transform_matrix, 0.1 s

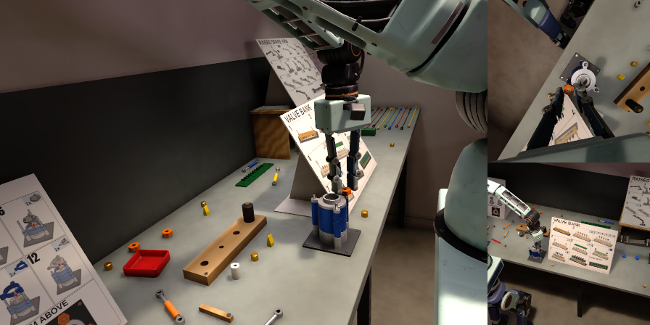R 271 -264 128, -1 0 -100, 67 75 -1, 26. Base. Camera 112 389 411, 50 -80 -31, -86 -49 -12
matrix: -0.745 0.667 -0.013 0.271 0.667 0.745 0.002 -0.264 0.012 -0.007 -1.000 0.128; gripper: 0.026
base: 0.000 0.000 0.000

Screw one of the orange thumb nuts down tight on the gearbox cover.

matrix: -0.745 0.667 -0.013 0.270 0.667 0.745 0.002 -0.264 0.012 -0.007 -1.000 0.128; gripper: 0.039
